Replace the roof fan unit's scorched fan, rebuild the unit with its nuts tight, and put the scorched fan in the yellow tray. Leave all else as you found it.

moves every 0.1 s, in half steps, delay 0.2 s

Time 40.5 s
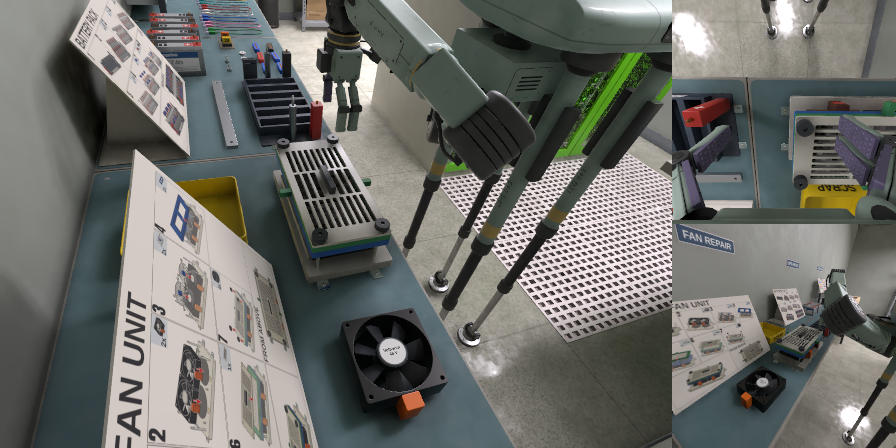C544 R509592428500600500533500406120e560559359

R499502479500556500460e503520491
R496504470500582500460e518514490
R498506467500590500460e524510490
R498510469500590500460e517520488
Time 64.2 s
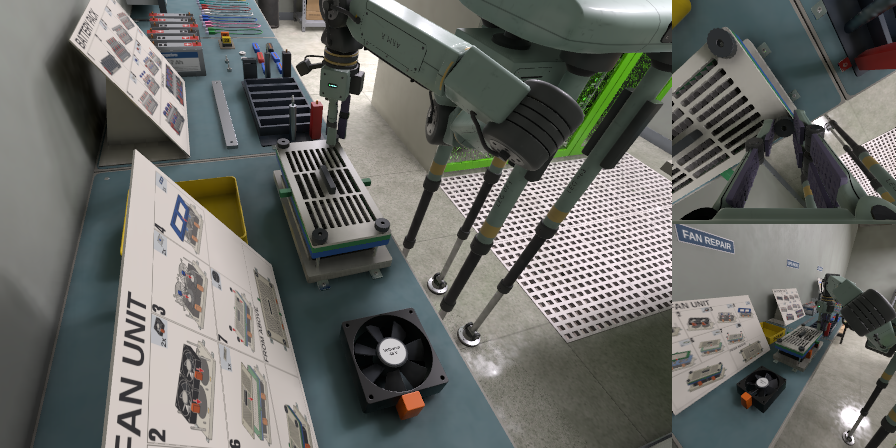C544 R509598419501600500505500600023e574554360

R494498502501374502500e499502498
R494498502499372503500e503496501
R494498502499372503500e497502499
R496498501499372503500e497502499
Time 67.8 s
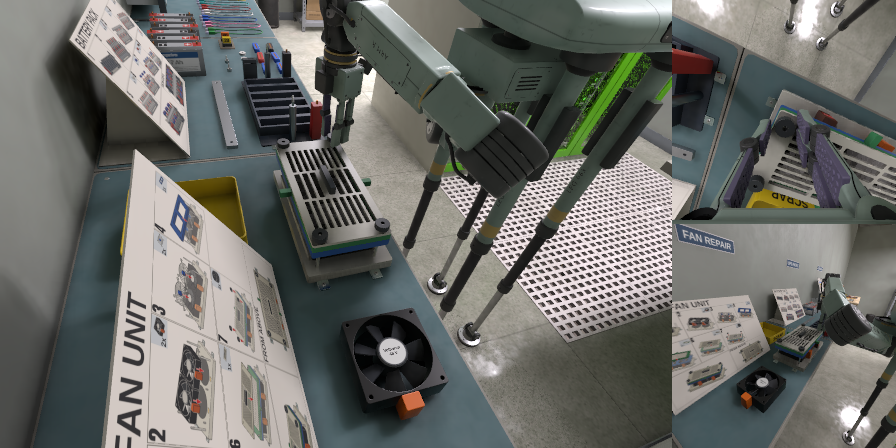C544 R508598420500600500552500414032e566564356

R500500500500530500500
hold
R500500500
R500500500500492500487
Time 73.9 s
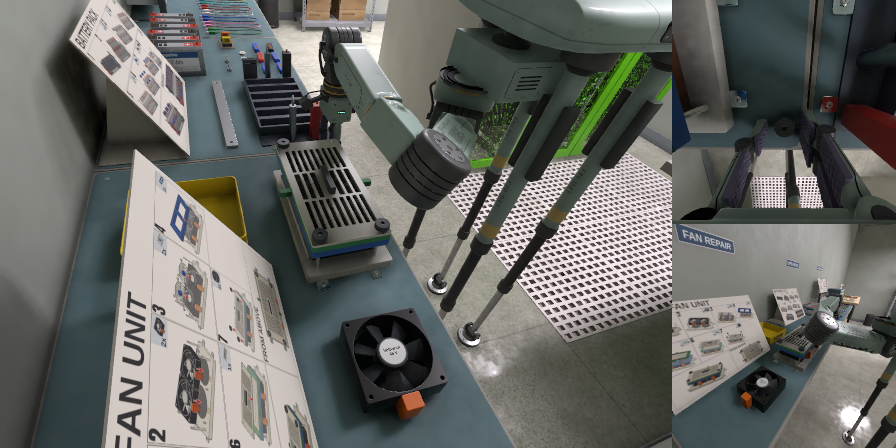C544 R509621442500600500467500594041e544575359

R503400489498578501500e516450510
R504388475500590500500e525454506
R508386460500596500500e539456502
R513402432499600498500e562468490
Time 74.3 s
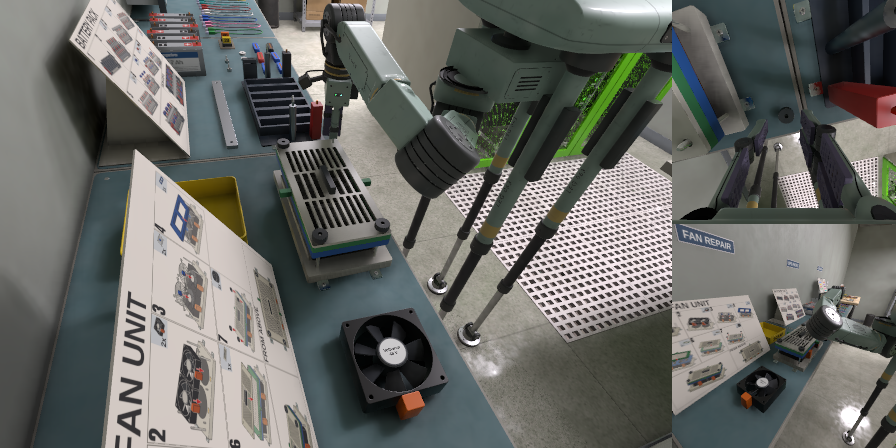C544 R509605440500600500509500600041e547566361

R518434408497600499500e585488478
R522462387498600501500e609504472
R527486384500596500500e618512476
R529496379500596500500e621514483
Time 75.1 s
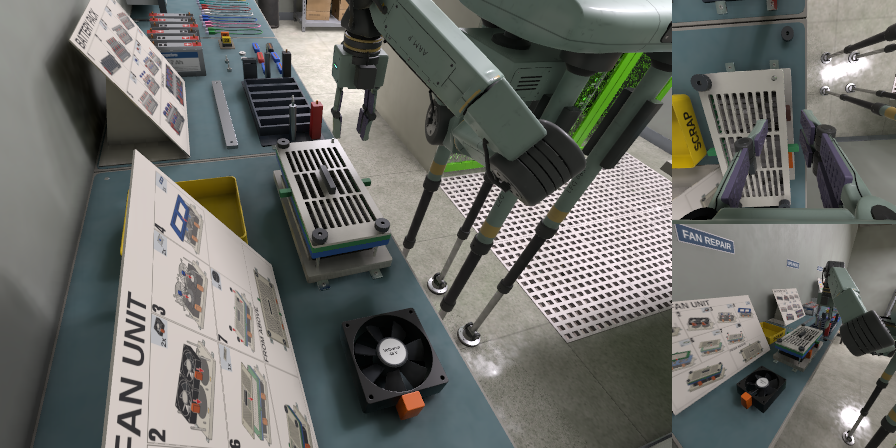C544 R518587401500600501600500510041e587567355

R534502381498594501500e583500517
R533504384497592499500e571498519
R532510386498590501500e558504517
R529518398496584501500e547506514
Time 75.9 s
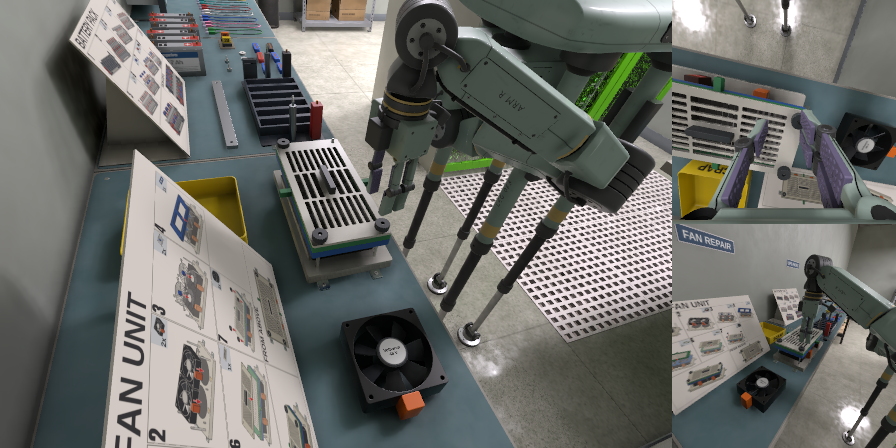C544 R530591358500600501543501410041e612569360

R501528497498508501500e517484513
R500518500e512486511
R500510500
hold
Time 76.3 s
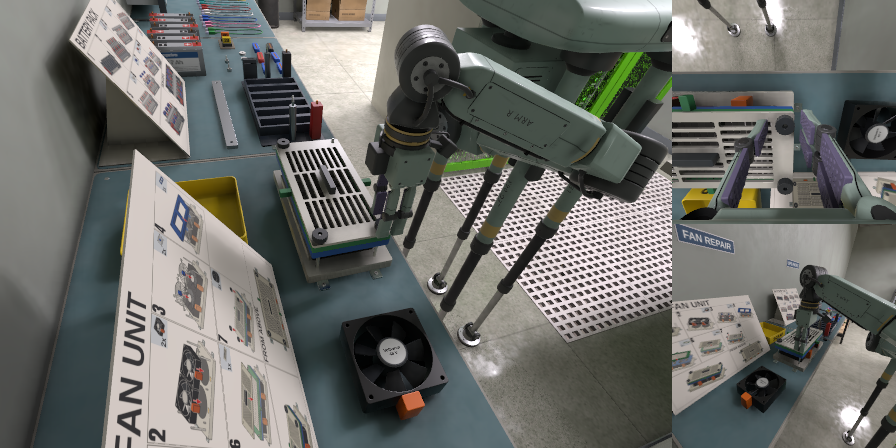C544 R531598355500600500531500405041e616566363

hold
hold
R499500498500500500468
R497500499500492500500
R497500499500450500500
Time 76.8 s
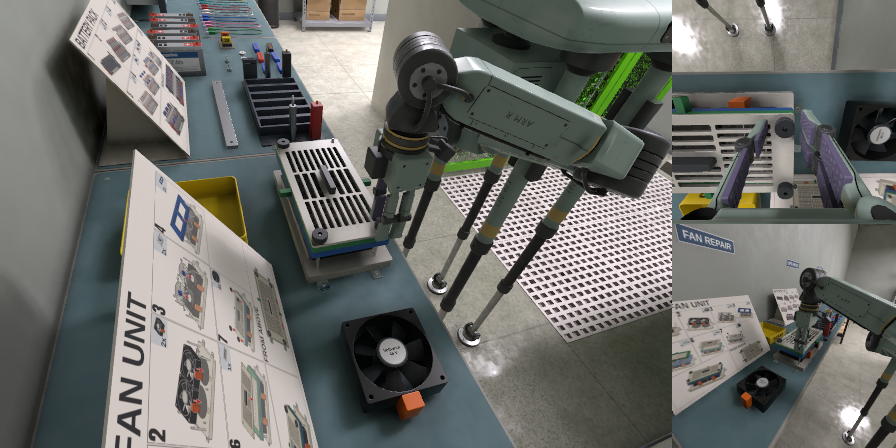C544 R531598355500600500531500405041e616566363

R500500500500404500500
R502500499500380500500e509466520
R500500500500372500500e504480511
R498500501500374500500e501494504
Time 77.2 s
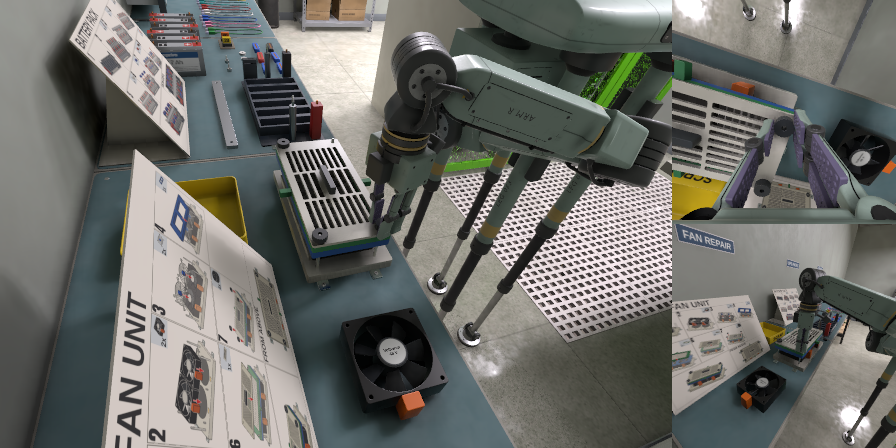C544 R531598355500600500576500435024e617561366

R499500503500374500500e500498500
R499500503501372502500e501498502
R499498503501374502500e501498502
R498498501501372502500e499504498
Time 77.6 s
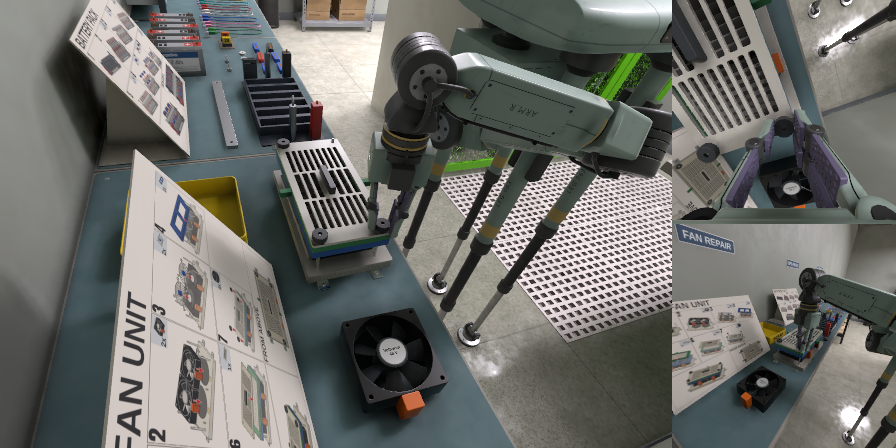C544 R531598355501600500598500518023e617559366

R498498501501372502500e499504498
R496498501501372502500e499502498
R496500501501372502500e499502498
R496498501500374500500e499504496
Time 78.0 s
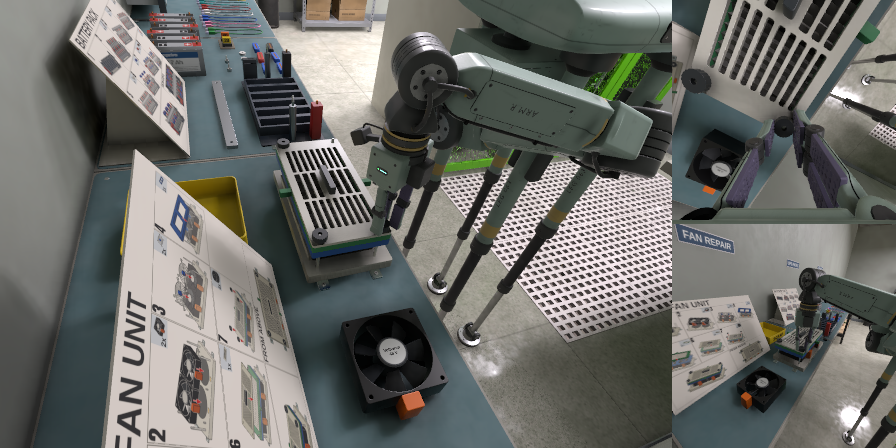C544 R531598355501600500557500582023e617560366

R496498501500374500500e499504498
R496498501498372501500e501498502
R496498499498372501500e501496502
R496498499498372501500e499502498
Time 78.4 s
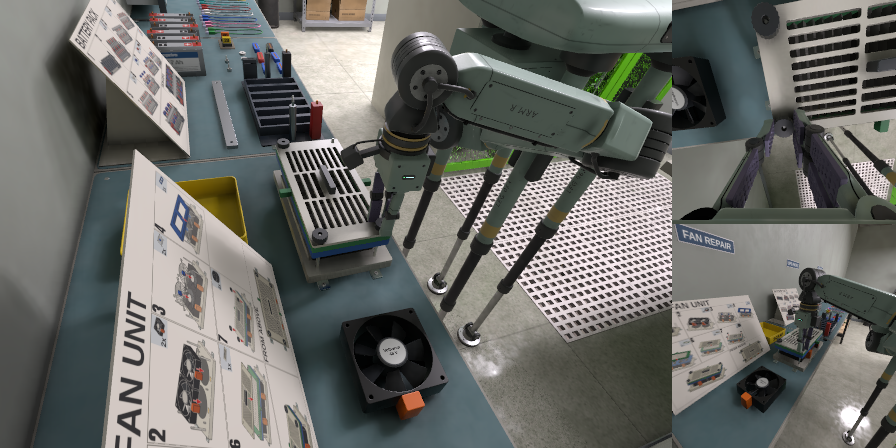C544 R531598355501600500461500592023e617560366

R496498499498374501500e499502498
R497498499498372501500e500500500
R497498499498374501500e501496502
R497498499498374501500e501496502
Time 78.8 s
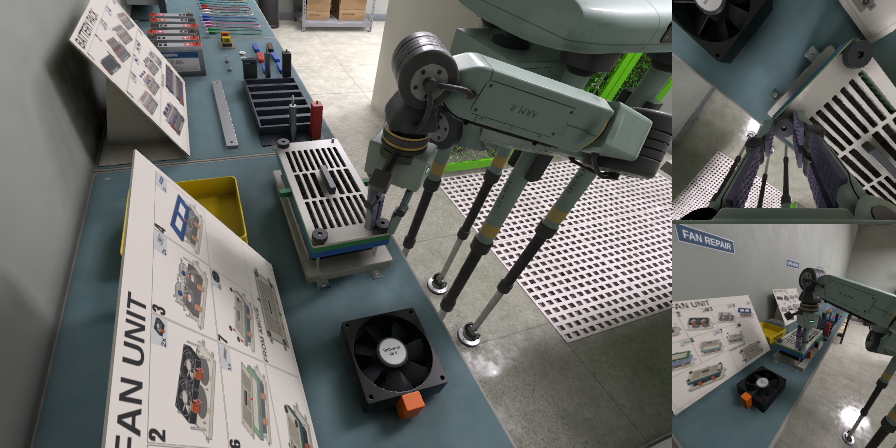C544 R531598355500600501404500527023e617560366

R497498499500372500500e497500499
R497498499500374500500e500500500
R497498499500372500500e500500500
R499498498500374500500e499502498
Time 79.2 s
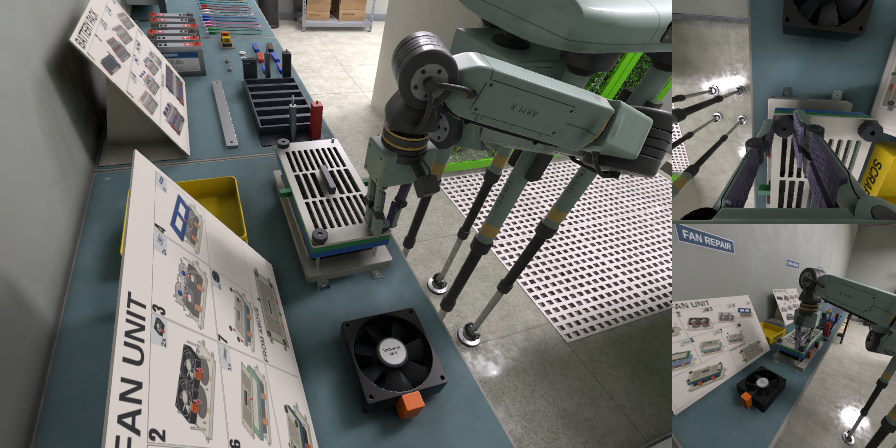C544 R531598355500600500419500442023e617560366

R499498498500380500500e499506496
R499498498500422500500
hold
R500498500500494500500
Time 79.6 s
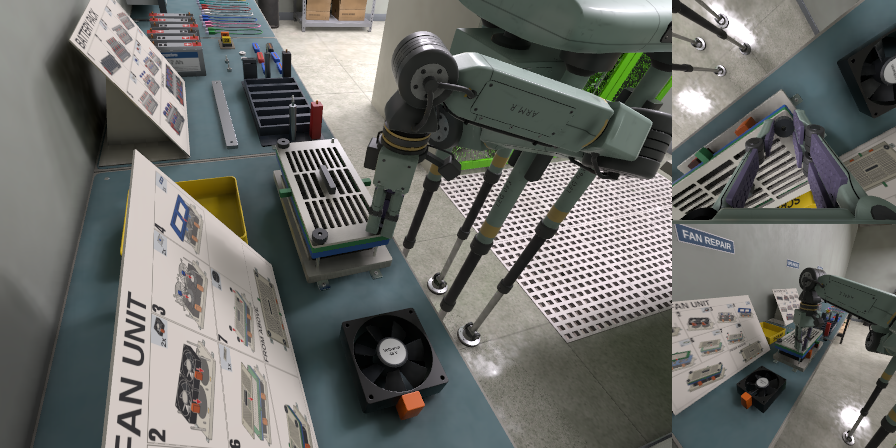C544 R530598355500600500481500402023e617560366

hold
hold
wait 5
R500496500500550500510e499506496
R500496500500600500509e494520487
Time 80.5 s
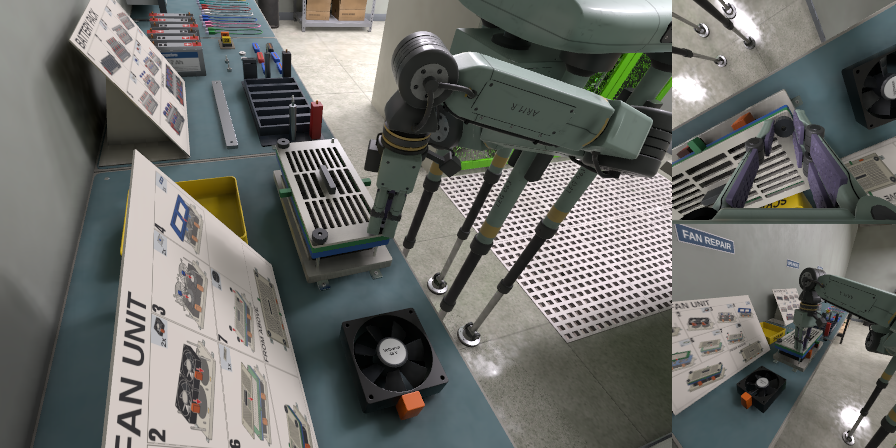C544 R530598355500600500484500401023e617559366

R500498500498626501500
R500502500498626501500e494522487
R500502500500628500500e500500500
R500500500499628498500e499492503
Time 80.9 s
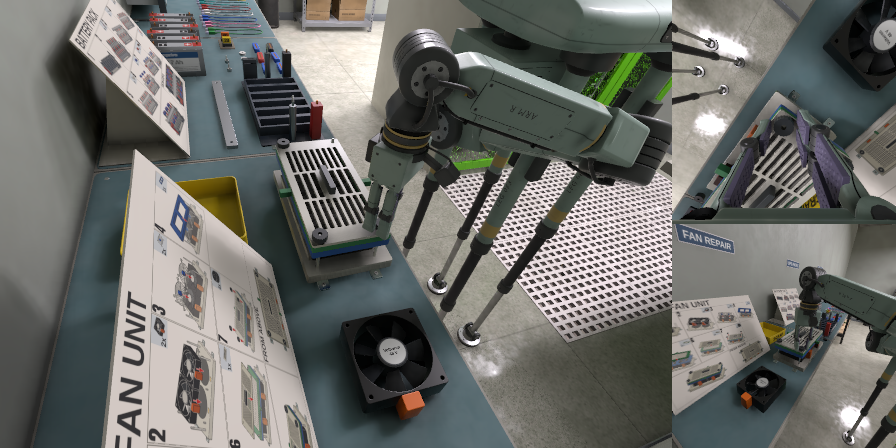C544 R530598355499600500427500432032e616565363

R500500500500628500500e498498501
R500500500500626500500e500502500
R500500500500628500500e499504498
R500500500500626500500e499502498
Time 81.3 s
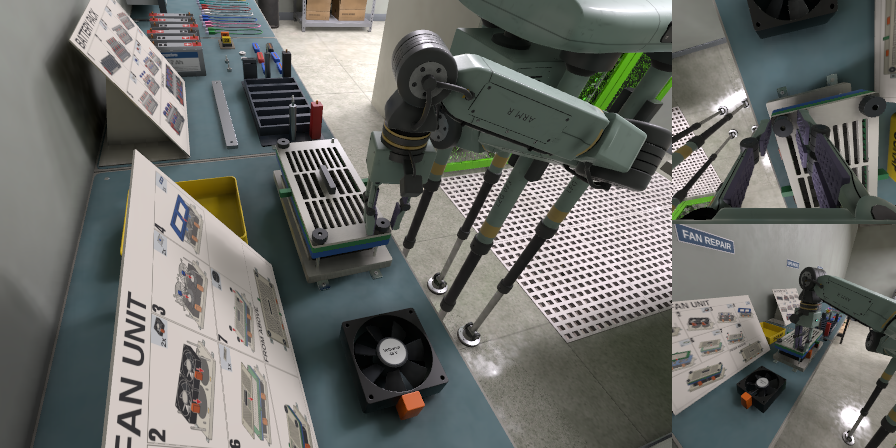C544 R530598355500600500401500515032e616564364

R500500500500626500500e501494502
R500500500500628500500e501496502
R500500500500628500500e500500500
R500500500500626500500e499504498
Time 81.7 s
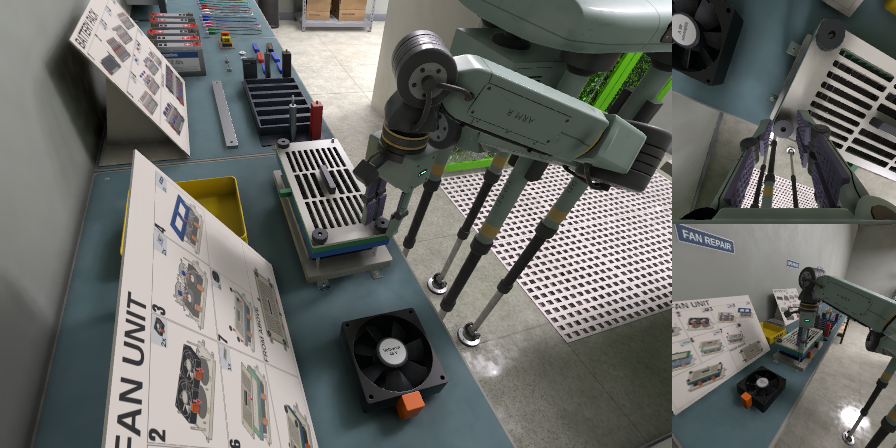C544 R530598355500600500450500586032e616563364

R500500500500626500500e499504498
R500500500500626500500e502502499
R500500500500626500500e503494503
R500500500500626500500e503496503
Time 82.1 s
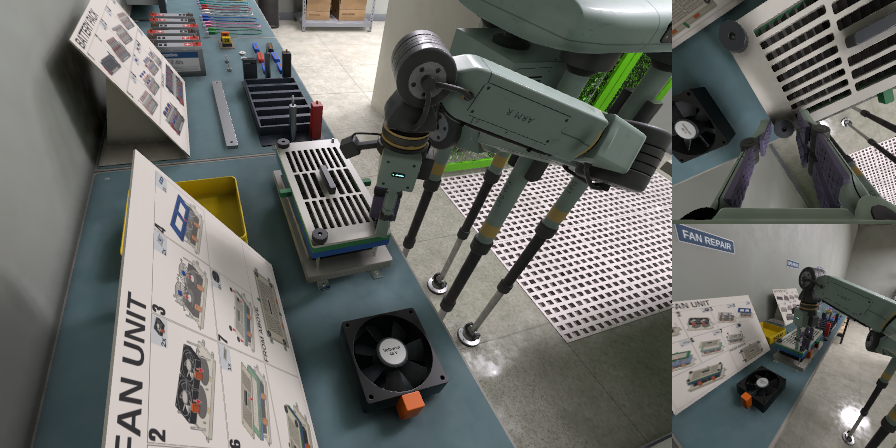C544 R530598355501600500536500593032e616564363

R500500500500624500500e500502500
R500500500500626500500e502504499
R500500500500628500500e499504498
R500500500500628500500e500500500
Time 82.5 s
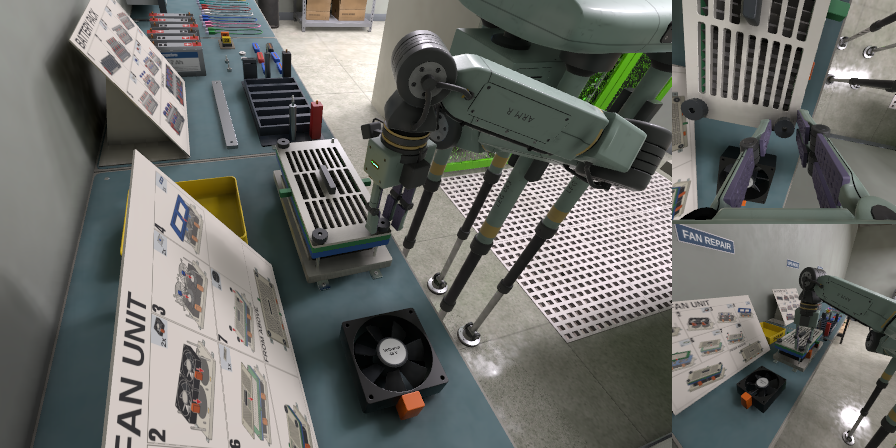C544 R531598355500600500591500542032e616564364

R500500500500626500500e501494504
R500500500500628500500e499506496
R500500500500628500500e496508495
R500500500500618500500e496512493
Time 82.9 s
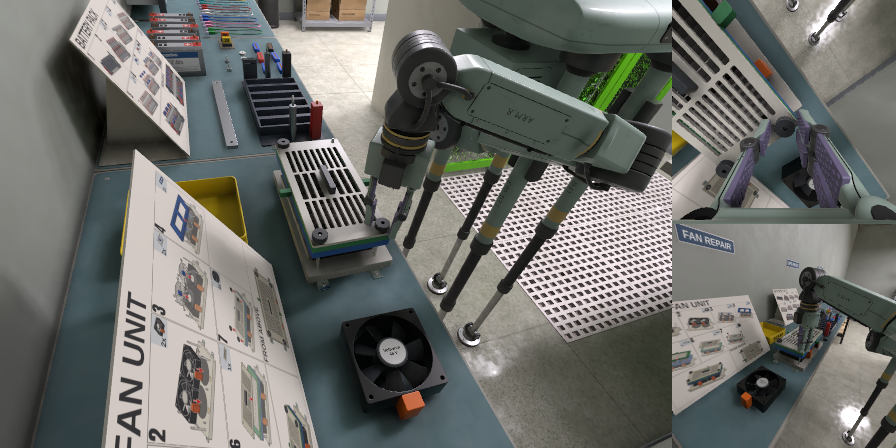C544 R531598355500600500584500446032e616564364

R500500500500576500500
R500500500500532500500
hold
hold
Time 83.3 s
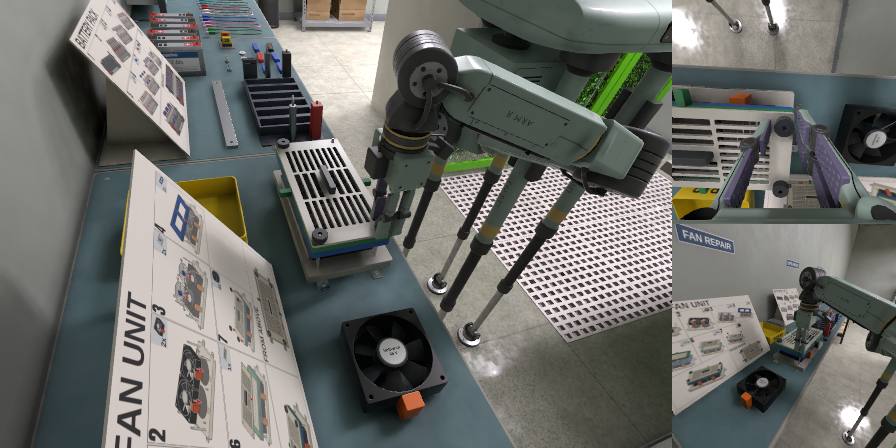C544 R530598355500600500532500405032e616567362

hold
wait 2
R500502500
hold
hold
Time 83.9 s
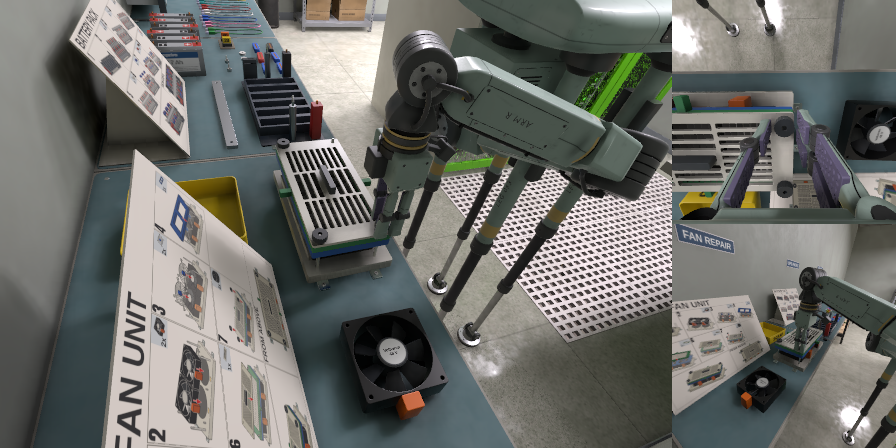C544 R530598355500600500531500405032e616567362

hold
R498500501500450500487
R498500501500400500500e511452526
R500498500500376500500e510456524
R500498500500374500500e506478513
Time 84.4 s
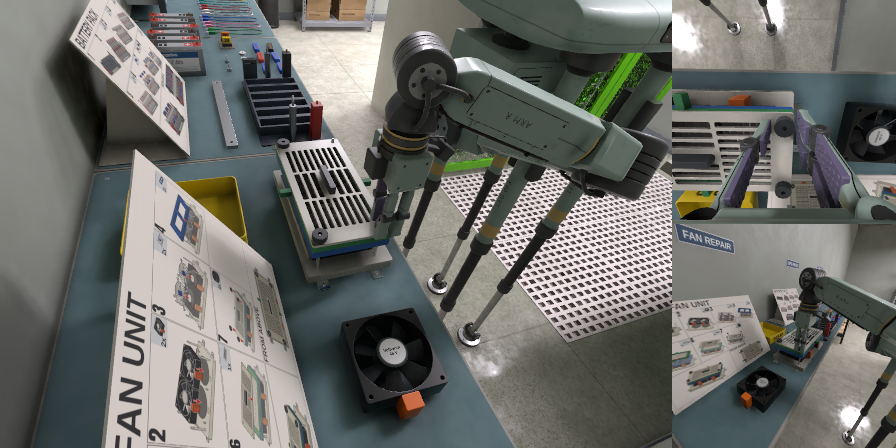C544 R530598355500600500551500414028e616563364

R499498503500374500500e501494502
R499498503500374500500e499502498
R499498503501374502500e499504498
R497498503501374502500e498498501
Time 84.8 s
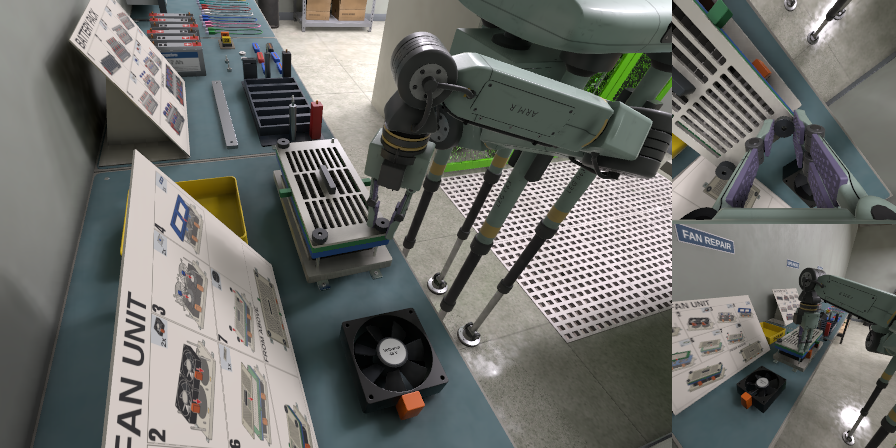C544 R531598355500600500599500486023e617560366

R497498503501372502500e498498501
R496498501501372502500e497500499
R496498501501372502500e497504497
R496498501501372502500e497502499
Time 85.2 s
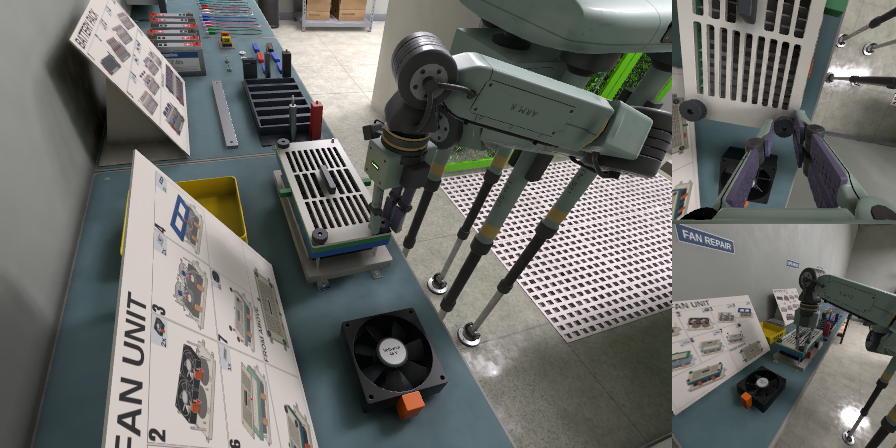C544 R531598355501600500574500567023e617560366

R494498502501372502500e498498501
R494498502501374502500e498498501
R494498500499376503500e499502498
R496498499498374501500e499504498
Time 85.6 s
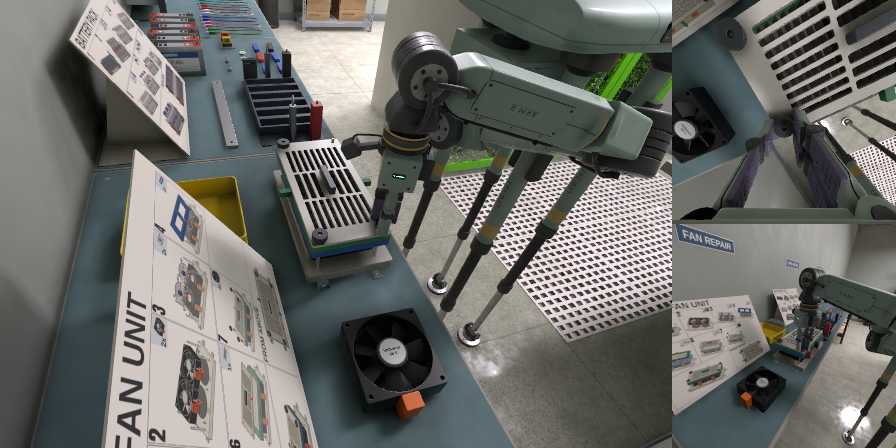C544 R531598355501600500493500600023e617559366

R496498499498372501500e499502498
R496498499499372503500e499502498
R496498499499374503500e500498500
R496498499500372500500e500500500
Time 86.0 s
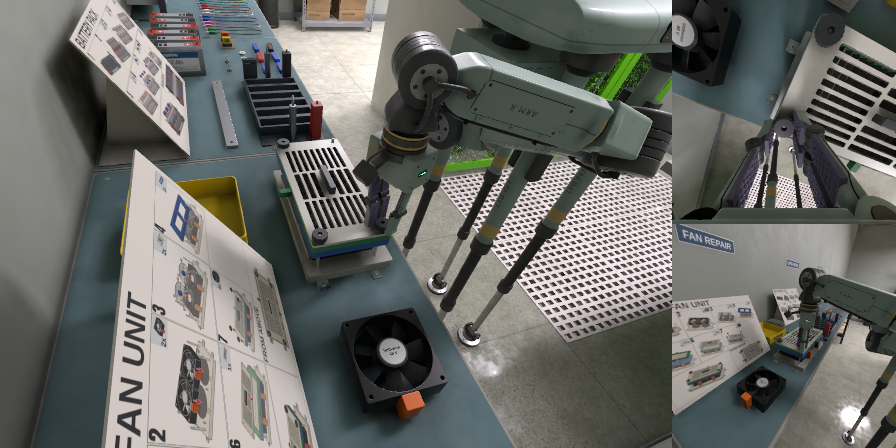C544 R531598355501600500418500558023e617560366

R496498499500372500500e498498501
R497498499498372501500e500500500
R497498499498376501500e499502498
R497498499500374500500e499502498
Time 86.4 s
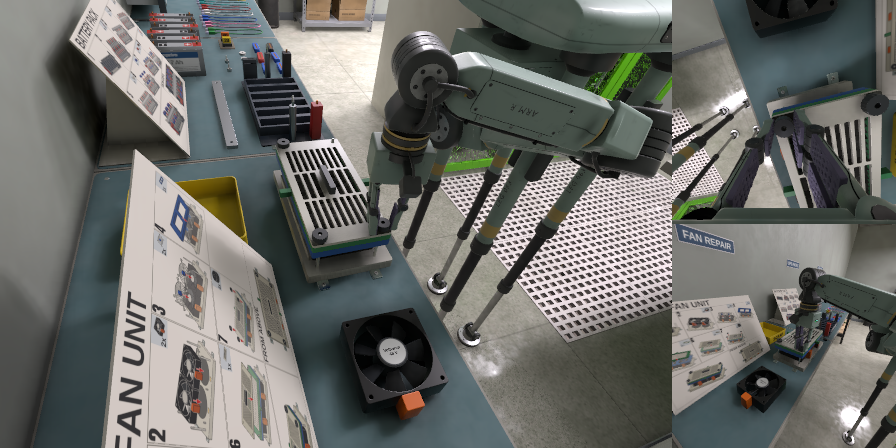C544 R531598355500600501404500472023e617559366

R497498499500374500500e500500500
R497498499500382500500e501506497
R499498498500420500500e496508495
hold
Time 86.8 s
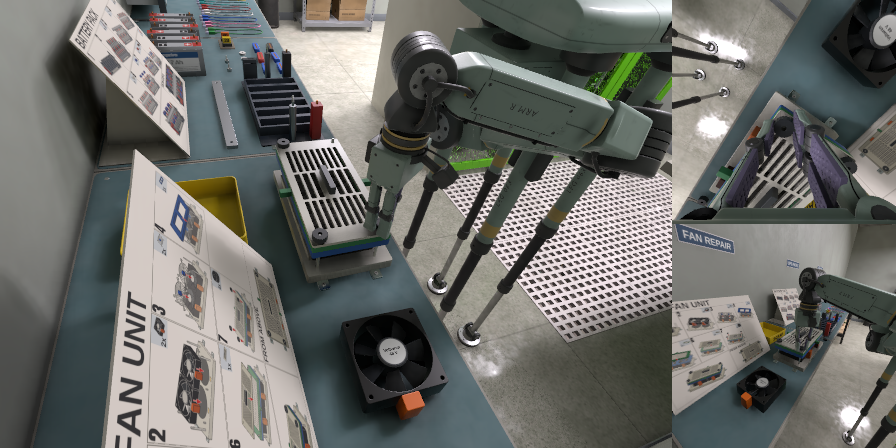C544 R530598355500600500460500408023e617560366

hold
hold
R500498500500550500510e501494504
R500498500498598501508
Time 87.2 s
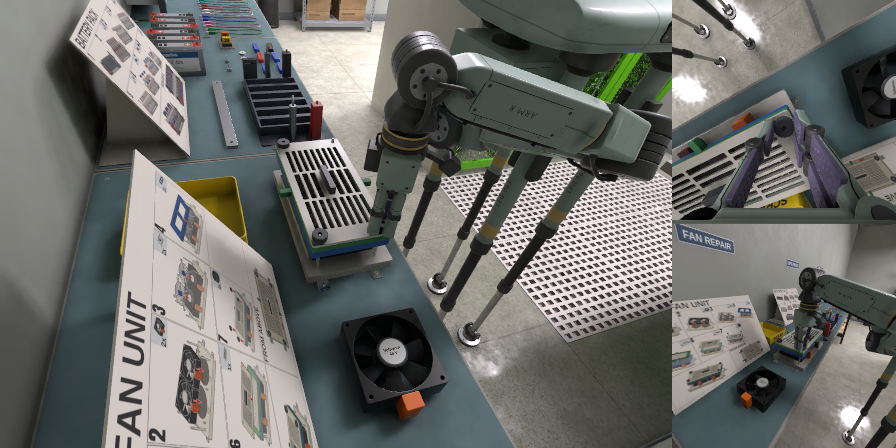C544 R530598355500600500483500401023e617561365

R500498500498624501500e496524487
R498500501500626500500e494522487
R500500500500628500500e497502499
R500500500500628500500e499504498
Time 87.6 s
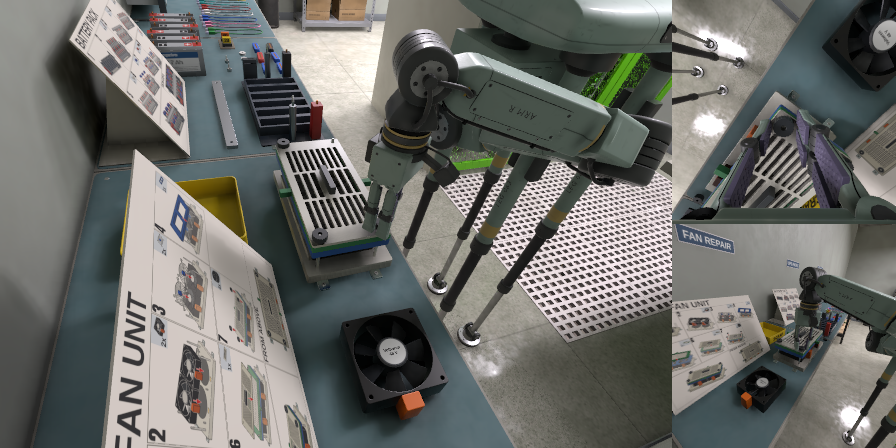C544 R530598355500600500427499432032e616564364

R500500500500628500500e499506496
R500502500500626500500e500498500
R500502500500626500500e501494504
R500500500500626500500e500500500
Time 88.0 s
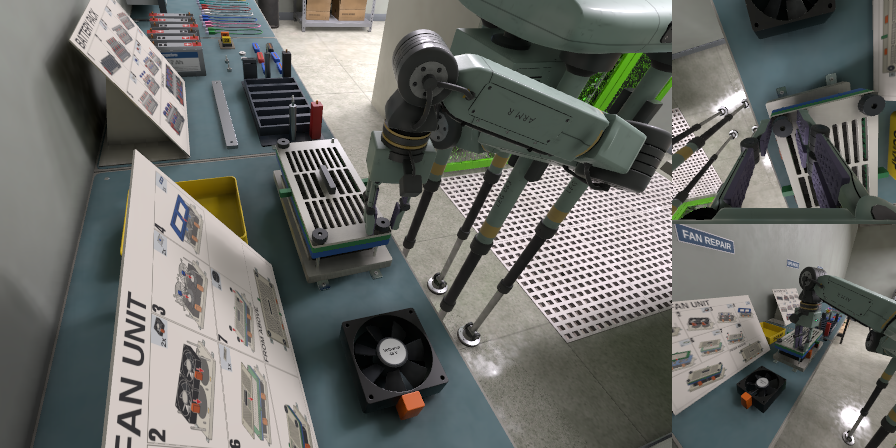C544 R530598355500600500401500515032e616564364

R500500500500626500500e500500500
R500498500498628501500e499502498
R500500500498626501500e499504498
R500500500500628500500e501498502
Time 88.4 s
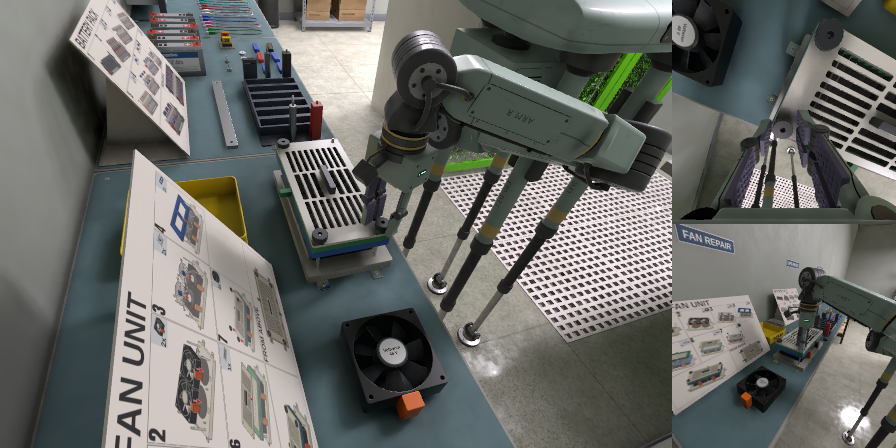C544 R530598355500600500449500586032e616564364

R500502500500624500500e499494503
R500500500500626500500e500500500
R500500500500626500500e503498501
R500500500500626500500e499504498
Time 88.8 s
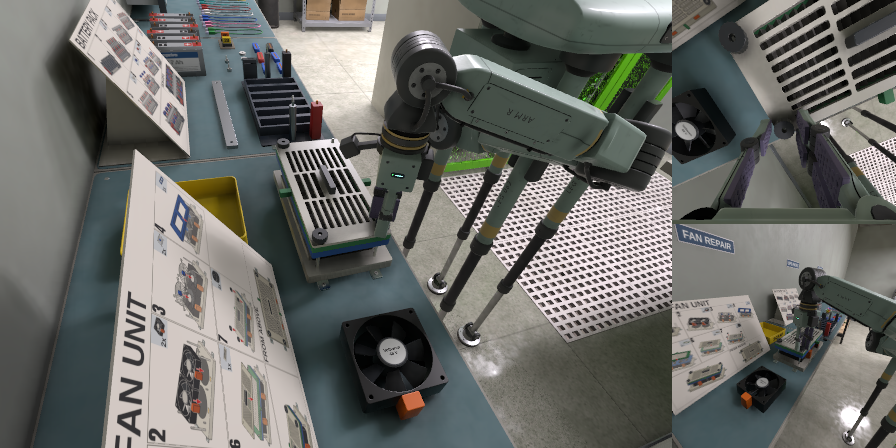C544 R530598355500600500535500594032e616564364

R500498500500624500500e499504498
R500500500500628500500e500498500
R500500500500628500500e501492504
R500500500500628500500e500500500
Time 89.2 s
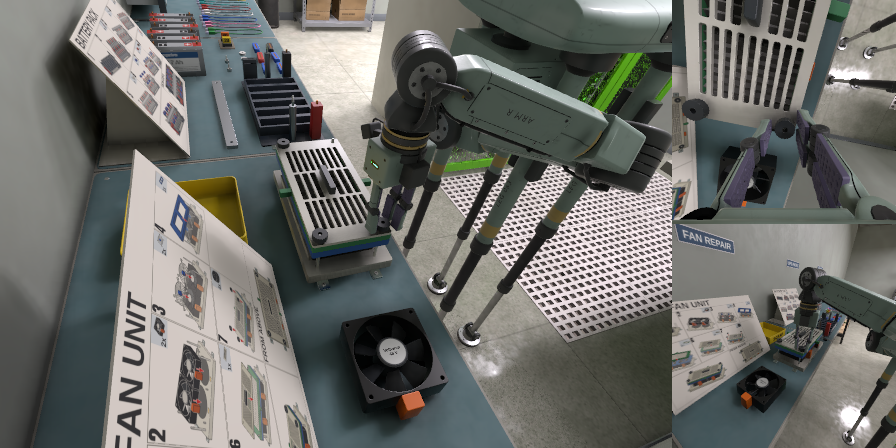C544 R530598355500600500595500532032e616564364

R500500500500626500500e503500501
R500500500498628501500e498512494
R500500500498624501500e499508496
R500500500500620500500e495518491
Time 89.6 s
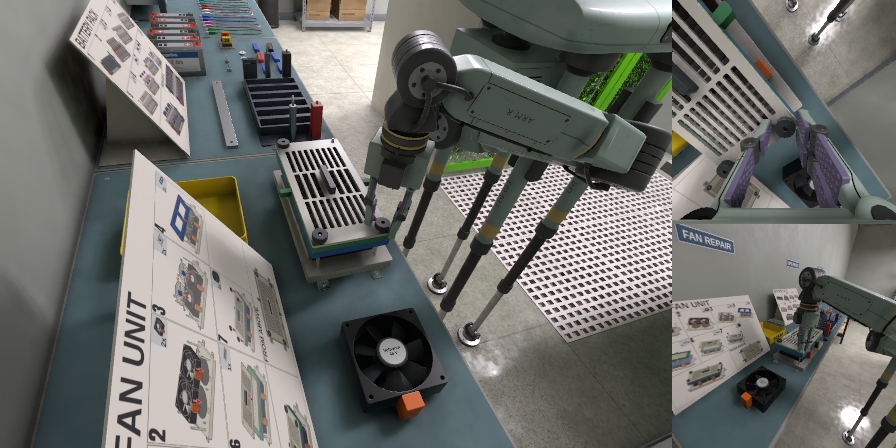C544 R530598355500600500584500446032e616564363

R500500500499578498500
R500500500500534500500
R500500500500506500500
hold
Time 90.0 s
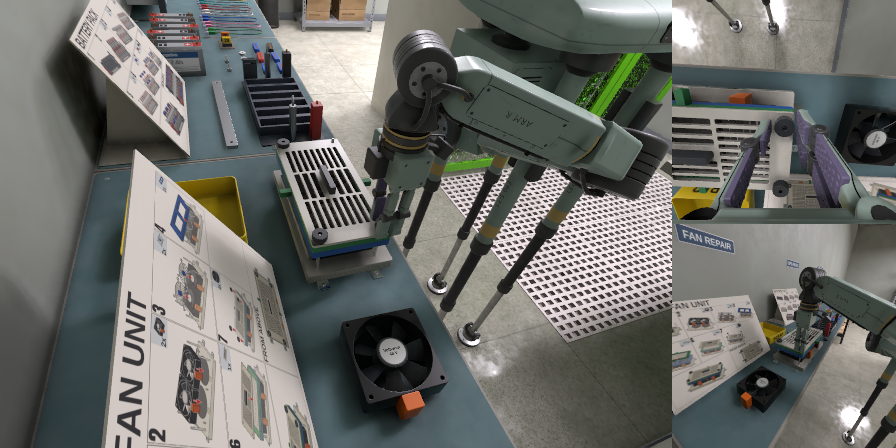C544 R530598355500600500532500405032e615567362

R500500500500490500487
R500500500500450500500
R500500500500406500500e512454523
R500500500500378500500e511452526
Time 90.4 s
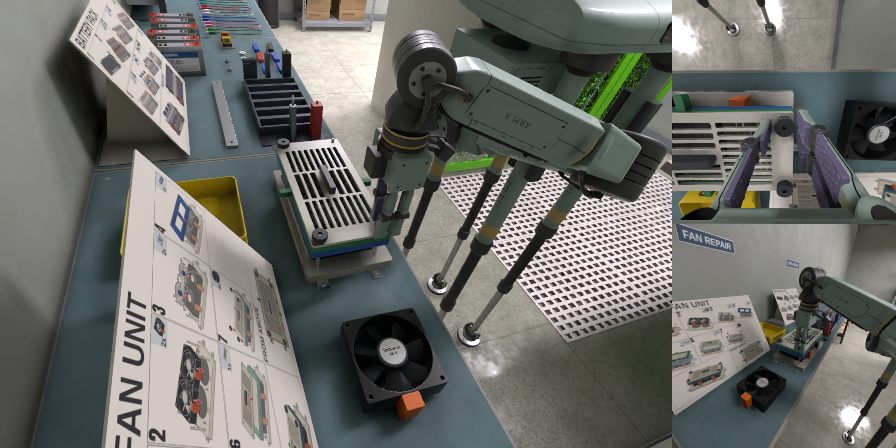C544 R530598355500600500536500407028e616566363

R501500502500372500500e506470517
R501500502502376499500e501494504
R499500503500376500500e500500500
R499500503500372500500e499502498
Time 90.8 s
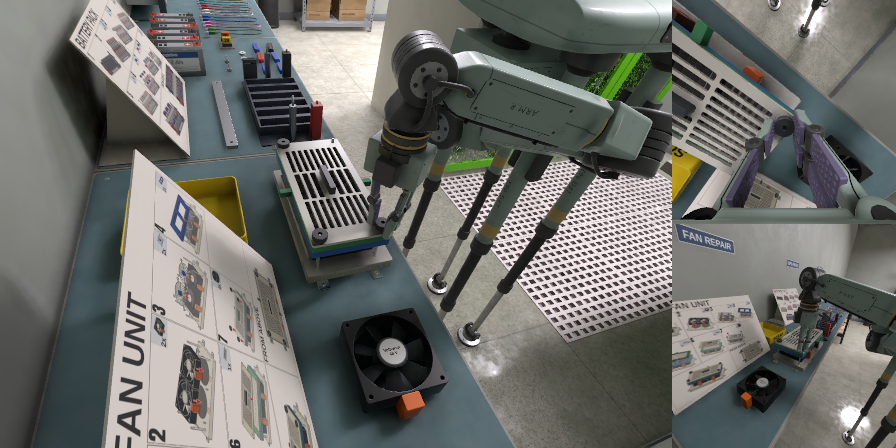C544 R530598355500600499593500464023e617559366

R499500503501374502500e499502498
R499500503503374501500e499504496
R497500503501372502500e499504498
R497500503501372502500e497504499
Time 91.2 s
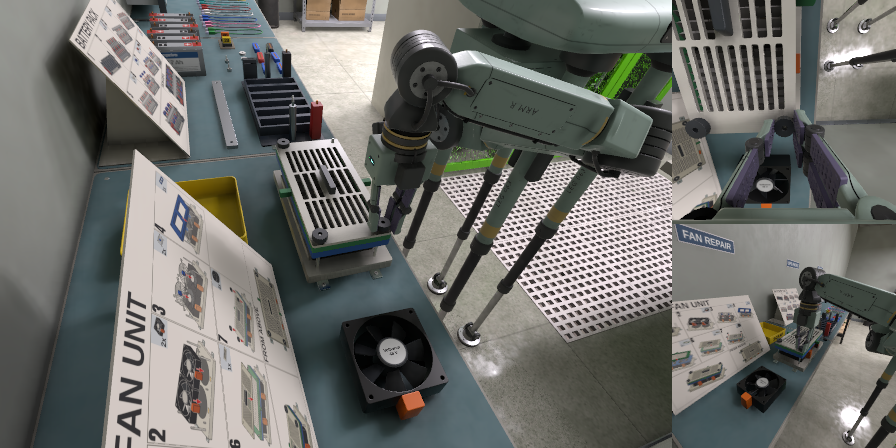C544 R531598355500600499587500550023e617559366

R497500503501374502500e500500500
R496500501501376502500e499502498
R496500501501374502500e499502498
R494500502501374502500e499504498
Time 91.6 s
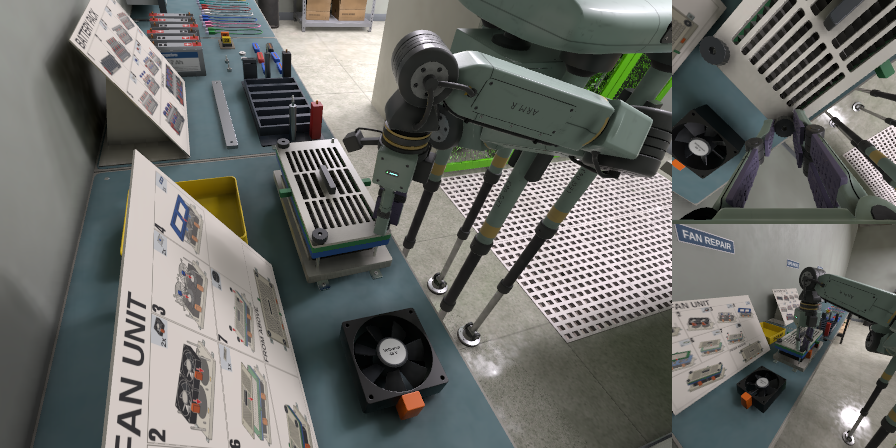C544 R531598355501600500515500599023e617559366

R494500502501374502500e499504498
R494500500501374502500e497504497
R496500499501374502500e499504498
R496500499499376503500e499504498
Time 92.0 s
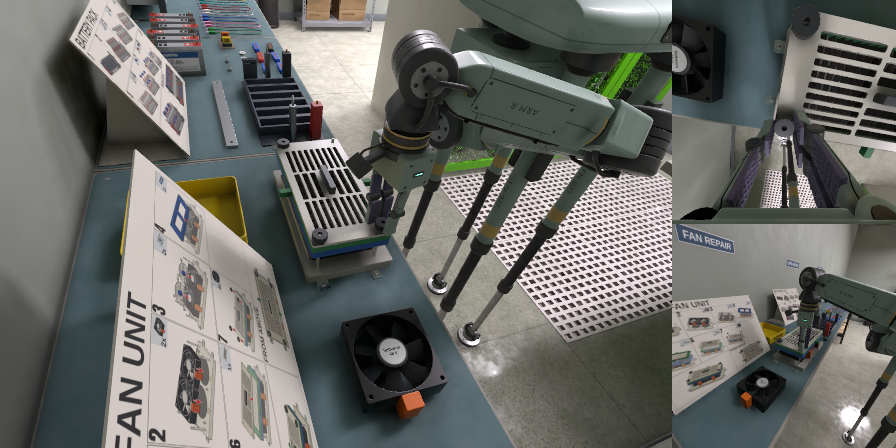C544 R531598355501600500432500574023e617559366

R496500499498372501500e500500500
R496500499498374501500e500500500
R496500499501372502500e500500500
R497500499501372502500e499502498
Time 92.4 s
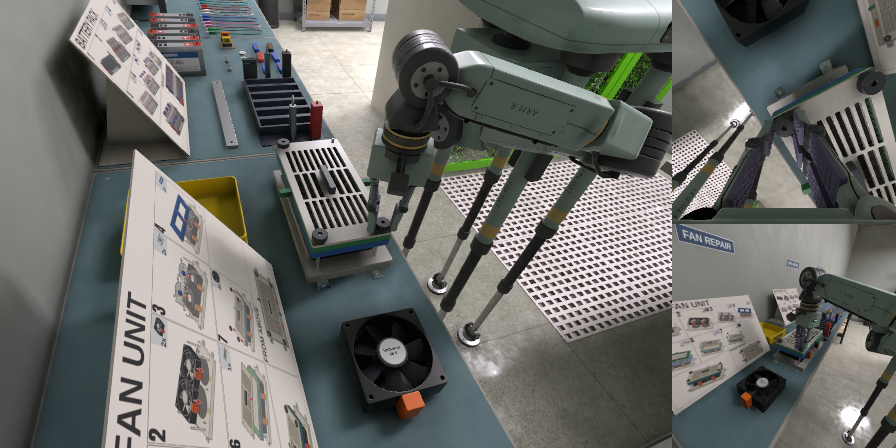C544 R531598355500600500400501495023e617559366

R497500499500370500500e499502498
R497500499498372501500e499504498
R497500499500380500500e501498502
R497500499500422500500
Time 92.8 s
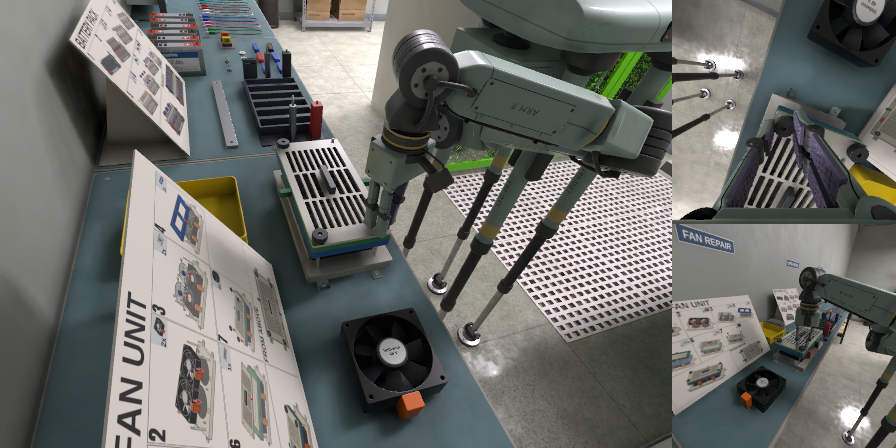C544 R531598355500600500442500419023e617559366

R499500498500466500500
hold
hold
R500500500500550500510
